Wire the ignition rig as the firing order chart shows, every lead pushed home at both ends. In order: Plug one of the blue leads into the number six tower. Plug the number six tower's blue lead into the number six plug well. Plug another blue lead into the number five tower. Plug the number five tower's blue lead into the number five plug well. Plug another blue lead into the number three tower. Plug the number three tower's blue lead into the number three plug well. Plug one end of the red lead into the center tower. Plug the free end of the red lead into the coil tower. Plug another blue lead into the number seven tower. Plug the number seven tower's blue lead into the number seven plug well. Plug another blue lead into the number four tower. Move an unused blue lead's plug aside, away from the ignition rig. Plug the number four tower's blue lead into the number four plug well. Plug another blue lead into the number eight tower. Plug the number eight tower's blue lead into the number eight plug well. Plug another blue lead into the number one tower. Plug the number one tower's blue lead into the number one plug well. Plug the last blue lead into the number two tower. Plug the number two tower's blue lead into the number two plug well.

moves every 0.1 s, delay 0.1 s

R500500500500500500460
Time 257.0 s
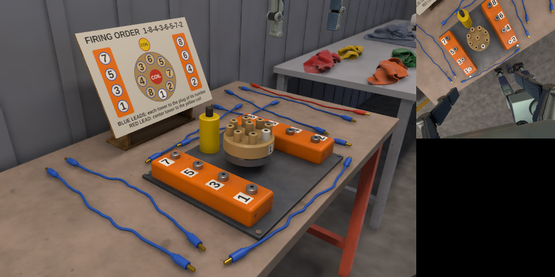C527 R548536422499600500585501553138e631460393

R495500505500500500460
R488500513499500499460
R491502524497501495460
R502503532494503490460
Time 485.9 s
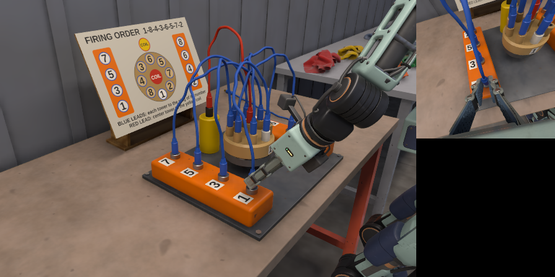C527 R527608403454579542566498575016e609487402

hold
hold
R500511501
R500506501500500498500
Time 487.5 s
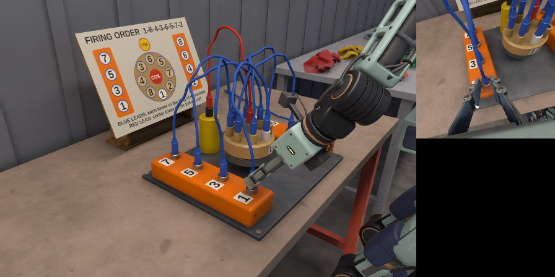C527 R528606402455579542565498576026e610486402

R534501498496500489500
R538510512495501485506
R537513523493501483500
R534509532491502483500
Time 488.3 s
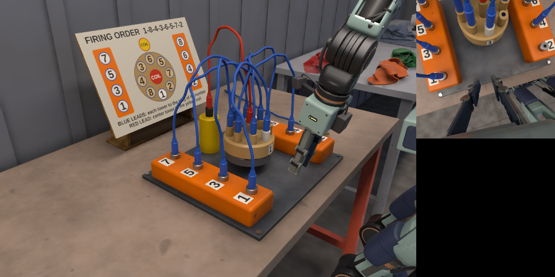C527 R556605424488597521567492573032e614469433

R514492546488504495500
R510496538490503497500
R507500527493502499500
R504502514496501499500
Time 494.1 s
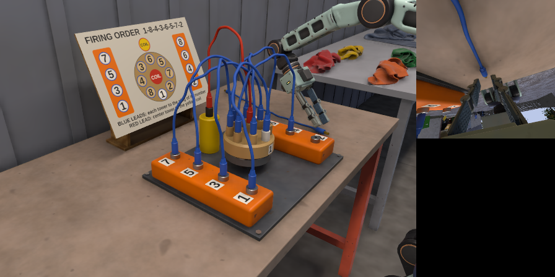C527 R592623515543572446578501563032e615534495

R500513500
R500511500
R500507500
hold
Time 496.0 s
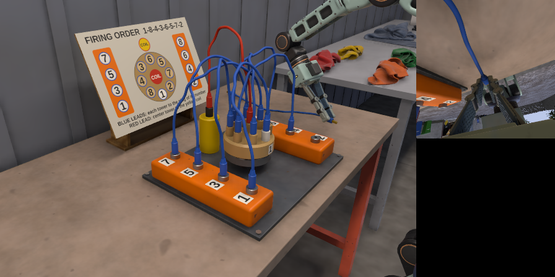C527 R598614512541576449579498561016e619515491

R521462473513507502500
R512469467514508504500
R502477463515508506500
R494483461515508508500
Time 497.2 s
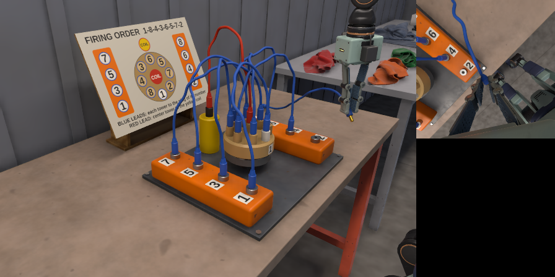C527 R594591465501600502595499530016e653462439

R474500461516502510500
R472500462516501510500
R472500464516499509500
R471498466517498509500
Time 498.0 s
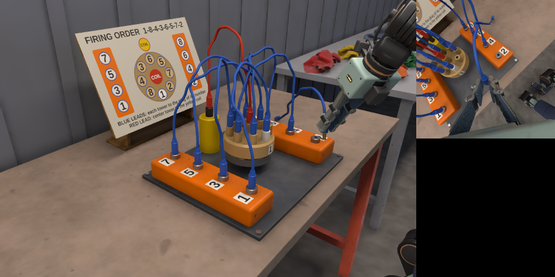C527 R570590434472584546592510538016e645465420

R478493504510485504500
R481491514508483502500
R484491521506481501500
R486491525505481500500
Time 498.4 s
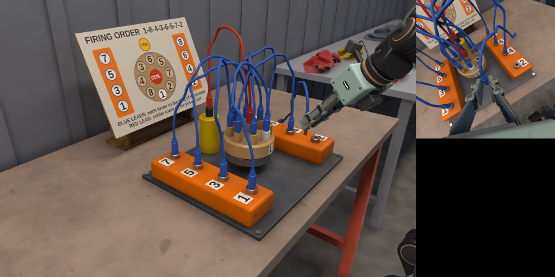C527 R559586436454574549579508561016e644465419

R485493527504481500500
R482495528504482500500
R478500528504483500500
R475504525504484501500
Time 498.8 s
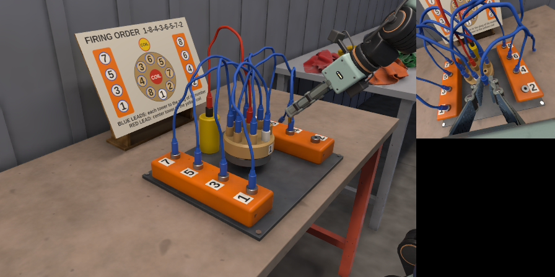C527 R552584448442571539559503581016e645464424

R478508518503489501500
R483509509501495501500
R490506503501498500500
hold
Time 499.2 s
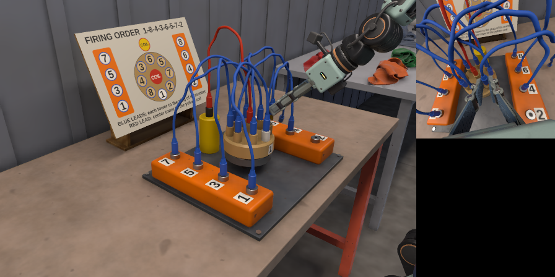C527 R544587454437570533548501588016e639466427

hold
hold
R499502500500500501500
R500504499499499502500
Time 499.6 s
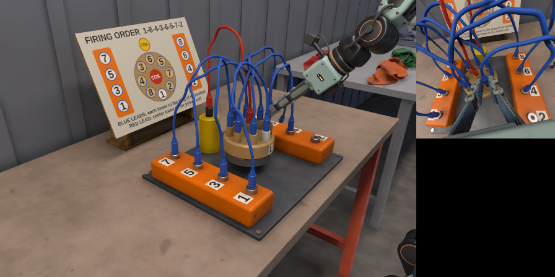C527 R543587454436570533547501588016e638467427

R500505500
R500506500
R500507499
R500506499
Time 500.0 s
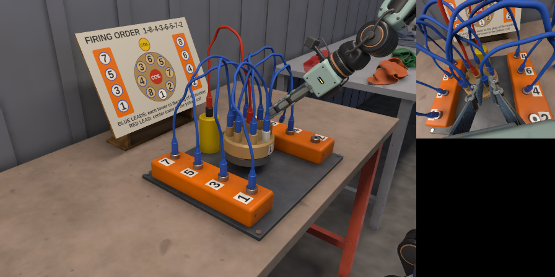C527 R543590454435569532546502589016e636468429

R501505500
hold
hold
hold
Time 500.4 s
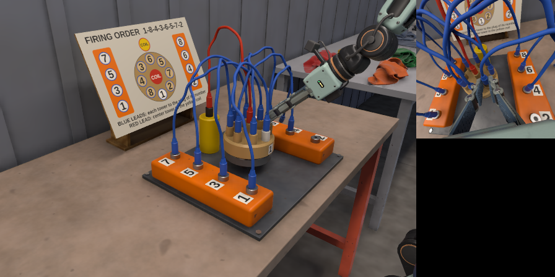C527 R543591454435569532546502589016e635468429

R500505499
R500510499500500499500
R500514500499499498500
R500514500e491505508
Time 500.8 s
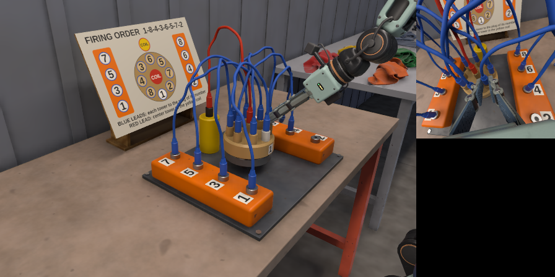C527 R543593454435569533546502589016e634469429

R500516500498500497500e490506509
R500519499e489507508
R500516499499500496500e491506507
Re493505506
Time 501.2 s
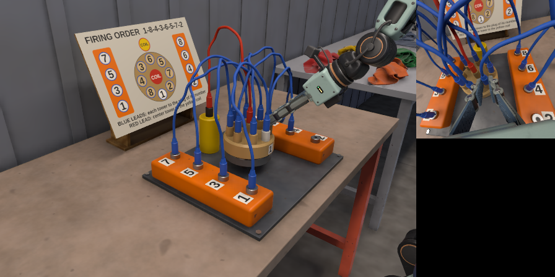C527 R543594454435568533546502589016e632470432

R500511500
R500506500498499497500
R500501499499500499500
R500497499500500500500
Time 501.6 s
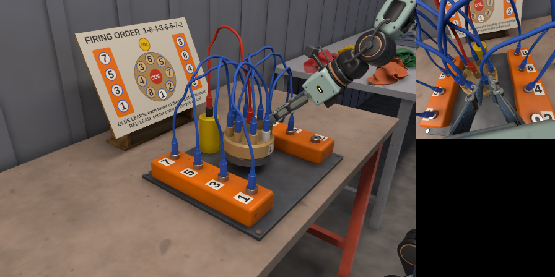C527 R543594454435569532546502589016e633470433

R500496499
hold
hold
R500496499500500501510
hold
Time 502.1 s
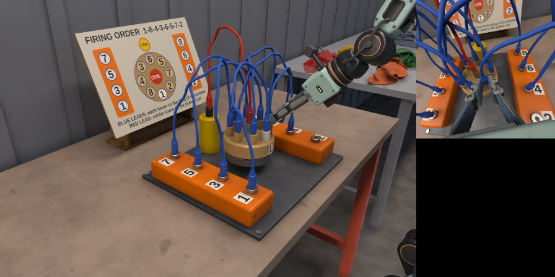C527 R543594454436569532546502589016e633470433

hold
hold
R505497499500500499500
R515490496499500498500
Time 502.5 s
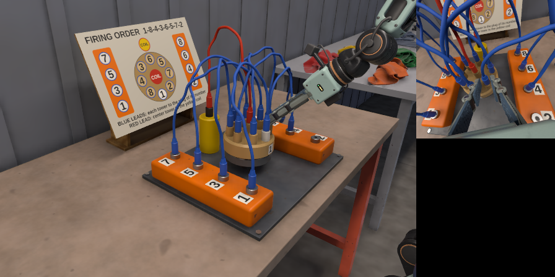C527 R544593454435569532546502589026e635469433

R519486496498499496500
R517487498498499495500
R513489499498500494500
R512490500498500493500e519493489
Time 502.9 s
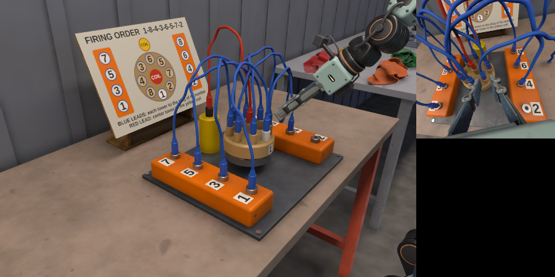C527 R551587453439573530545501589026e645464431

R511489499497499494500
R510489499497499494506
R509490502498500493500
R507492502498500493500
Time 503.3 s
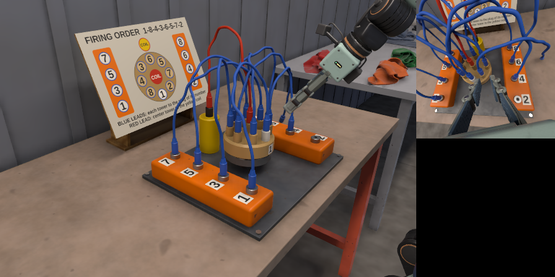C527 R555582453446580526545501590031e653462429

R507493501497499493500
R507493501497499493500
R507492501497499493500
R509489503496497489500
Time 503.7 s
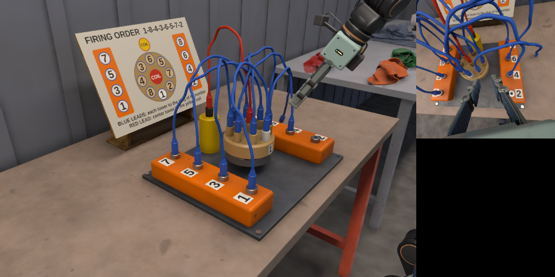C527 R558579454454586523544499590032e657461432

R512484507495495485500
R515482513495492484500
R517482519496488486500
R518484526498484489500
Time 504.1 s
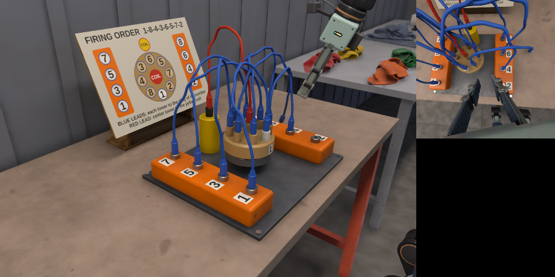C527 R563573457469594516537497593032e658460435

R517487530499482493500
R516490532500481496500
R515492533501481499500
R514493533502481501500
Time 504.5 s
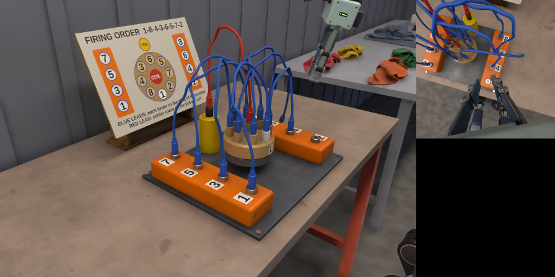C527 R571566471476597506509495600032e661460438

R514494533502480502500
R513495533501480503500
R512496533500481504500
R511497532500481504500
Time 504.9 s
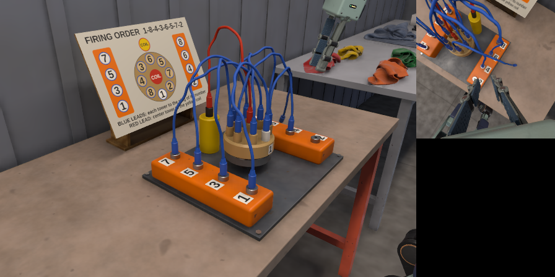C527 R576564485472596500480494598032e662460441

R510499533501480504500
R508501532500480503500e495505524
R507503532500481502500
R506506531501481502500
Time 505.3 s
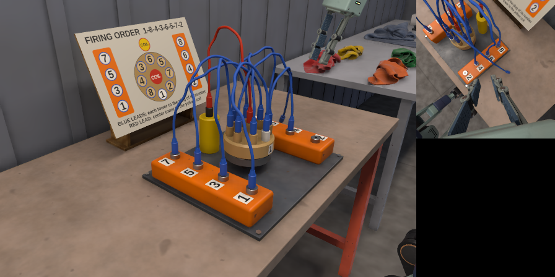C527 R580563500468594491453492588032e660463451

R504509529501481502500
R501513528502481500500
R498518528503481499500
R494524525504481499500
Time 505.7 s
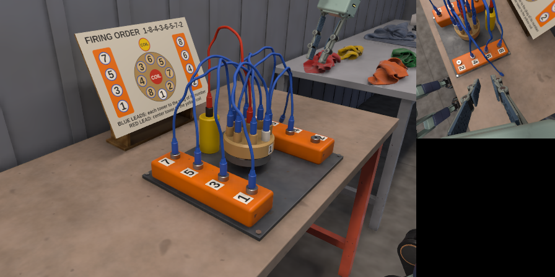C527 R581568513470594484430490571032e654469465

R492529523506482498500
R487536518509484497500
R481543513511485496500
R479548511513486496500
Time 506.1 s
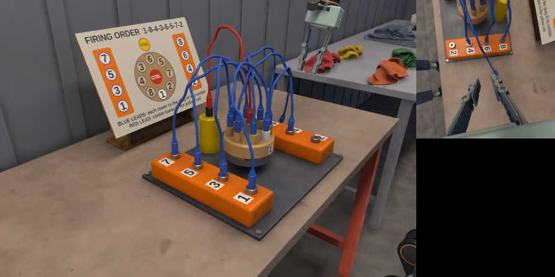C527 R578579521477596485415488551032e648475473

R478550510513487497500
R481549508512488498500
R483548507511490499500
R488539505508494500500
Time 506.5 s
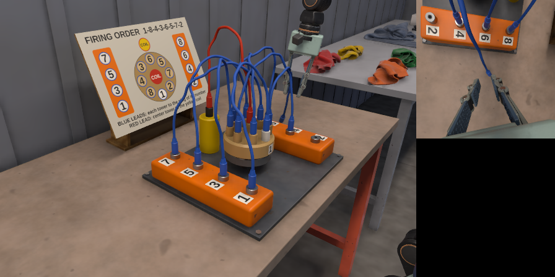C527 R568603526484599500405485528032e633487479

R493528502504497500500
R497514501502499500500
hold
R500500500
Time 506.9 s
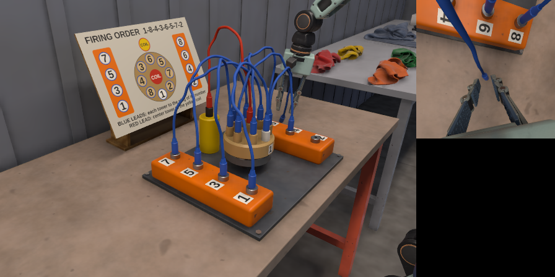C527 R565614527485599504404484523032e630491481

hold
hold
hold
R500506500500499501500
R499513501500499502500
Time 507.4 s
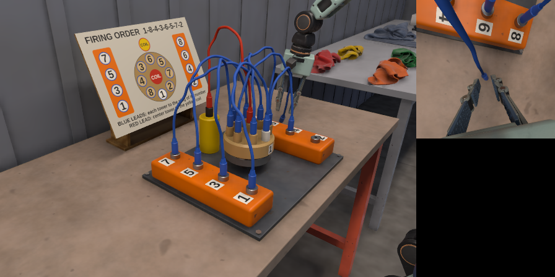C527 R565614527484599505404483523032e630491481

R499516501500499502500
R498514501500499502500
R498512500
R498510501500500501500
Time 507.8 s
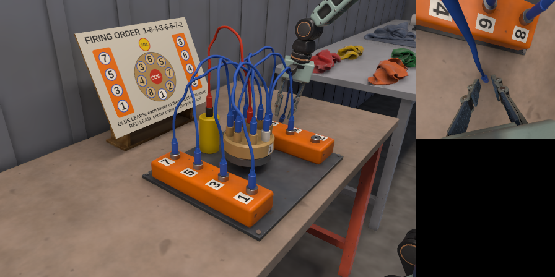C527 R564620527481598504404481521032e629494484

R499506501
hold
R500500500
R500500500500500500468
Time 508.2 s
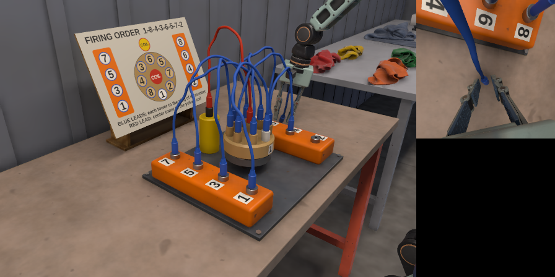C527 R564622528481598504404480521032e629495485

hold
hold
hold
hold
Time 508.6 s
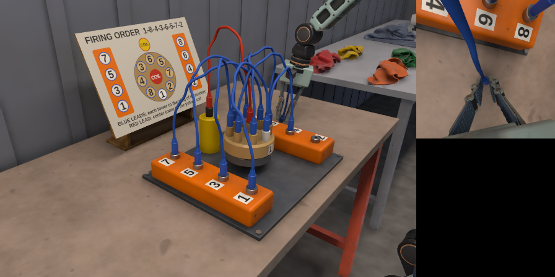C527 R564622528481598504404480521016e629495485

hold
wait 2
R506491497
R512481494499501500500e510482490
R520472487497504501500
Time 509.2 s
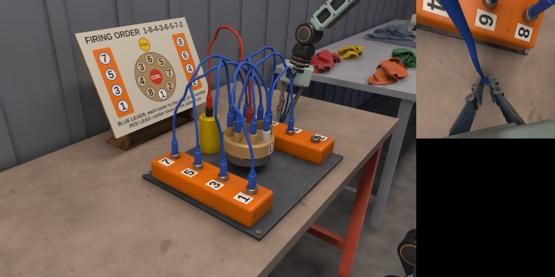C527 R566620527481598504404480521016e631491483

R526471480494507501500
R530475474491510501500
R529481470489511501500
R526487467488512502500
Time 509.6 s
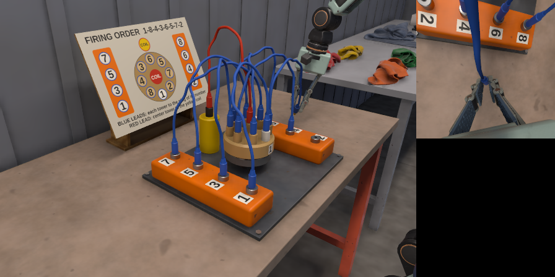C527 R577609518479598498408481534016e643480477

R522489465487513502500
R516489464487514502500
R509487463488513501500
R502484461488513500500
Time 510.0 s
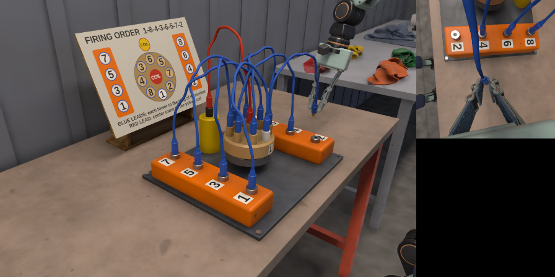C527 R586603503474595485418486555016e652473473

R496483461488513500500
R493486463487512502500
R493490466487512505500
R494493470488511508500
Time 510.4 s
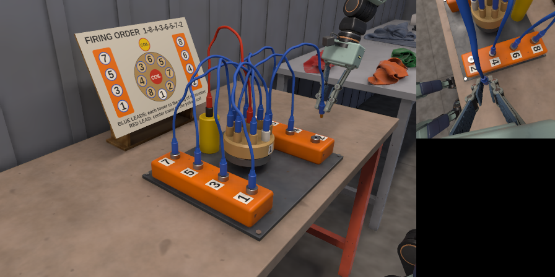C527 R585597488470592475428495570016e654470468

R493497472490511509500e511498501
R490505472491510509500e506502507
R487512473493508508500
R488514480496505505500
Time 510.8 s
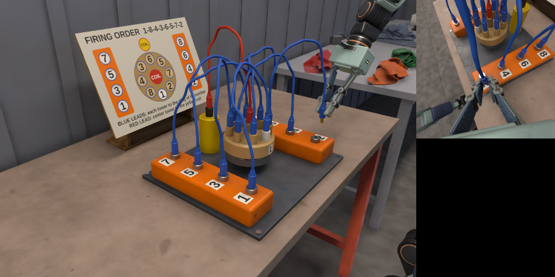C527 R581598474453582467443499582016e659470471

R491512488498502503500
R495507495
hold
R500500499
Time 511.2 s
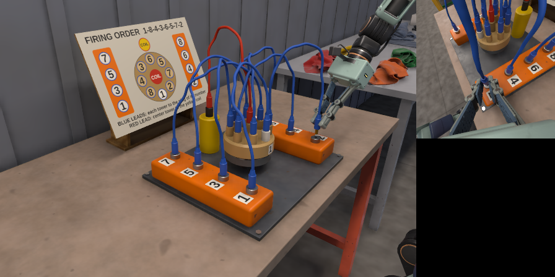C527 R578602469448579466445500584016e658473475

hold
hold
R500502500
R500505500500500499500
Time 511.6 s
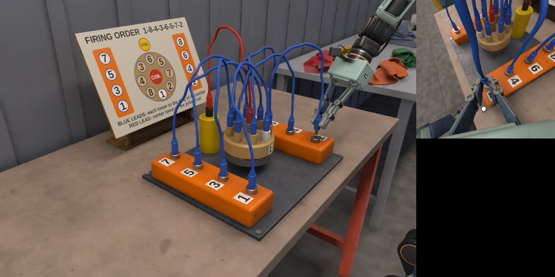C527 R578602469448579466445500584016e658473475

R500506500
R500506500
R500505500
R500505500
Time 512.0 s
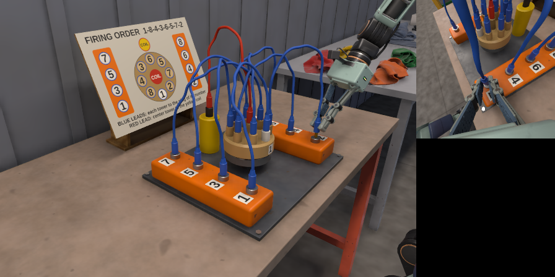C527 R578604469449579466445500584016e657474477

hold
hold
hold
R500506500
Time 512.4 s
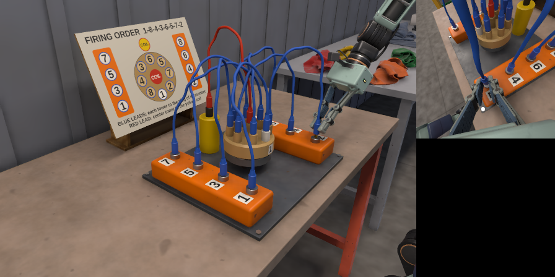C527 R578605469449579466445500584016e657475478

R500510499
R500513499500500499500
R501513499501500498500
R500516499
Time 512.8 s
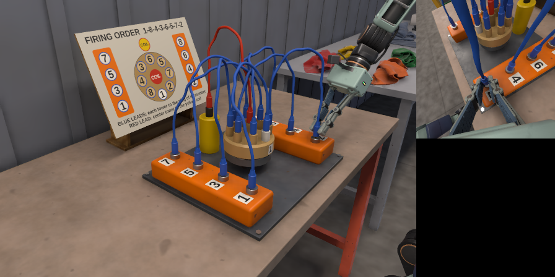C527 R578608469449579467445500584016e657477481

R501516498501500497500
R501516498
R500514498
R500509499
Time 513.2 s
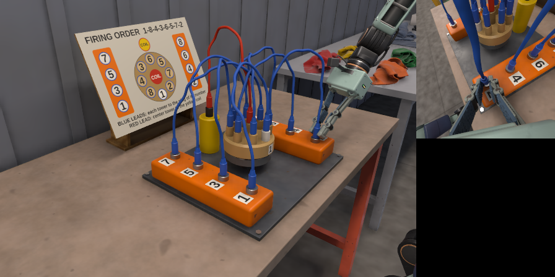C527 R578609469449579467445499584017e656478482

R500503499500500498500
R500498499499500500500
R500494499499500501500
R500493499
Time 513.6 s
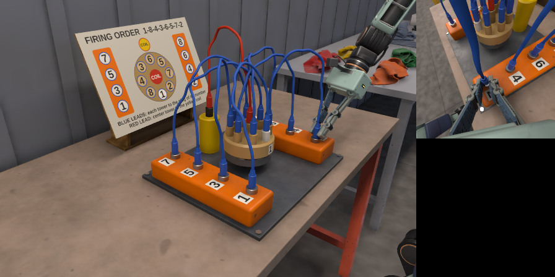C527 R578609469450580467445500584016e656477481

hold
hold
hold
R500497500499500502510
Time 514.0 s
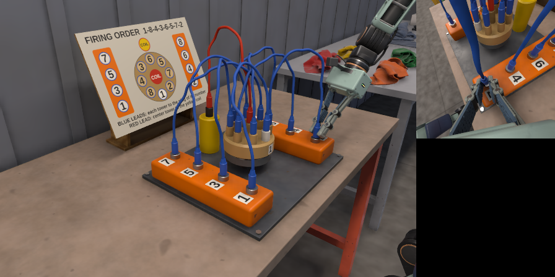C527 R578609469450580467445500584016e656477480

R500499500499500502507
R500500500
R501501501499500500500
R501493500
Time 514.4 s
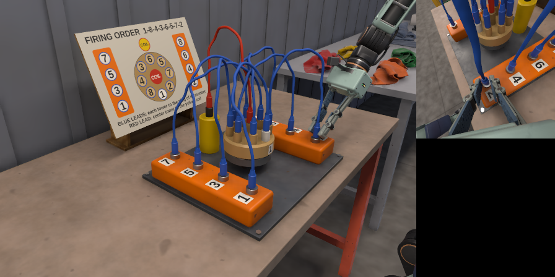C527 R578608469449579467445500584023e657477481

R501485500
R500483500
R500486501
R500492500
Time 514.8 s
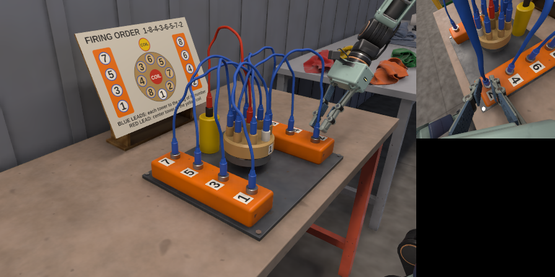C527 R578603469449579466445500584023e658474476

R500497500
hold
R500500500500500500477
hold
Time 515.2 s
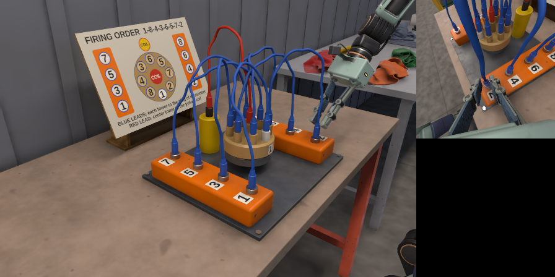C527 R578601469449579466445500584023e658472474

hold
hold
R500501500
R500505500
